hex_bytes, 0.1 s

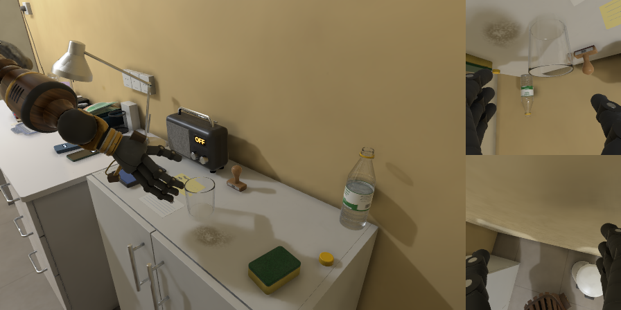R -20 109 -127, 53 83 -19, -45 8 -89, 126, tips 0 -75 145, 23 74 147, 0 74 147, -23 74 147. L -144 361 628, 80 57 15, -9 -13 99, 116, tips 0 68 145, 23 -66 146, 0 -66 146, -23 -66 146. Camera 503, 0 45 89, 100 0 0

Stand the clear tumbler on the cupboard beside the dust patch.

8008008008008008000008008008008008008008008008008008008008898067DD79E89771814D800800800800800800800800800800800800
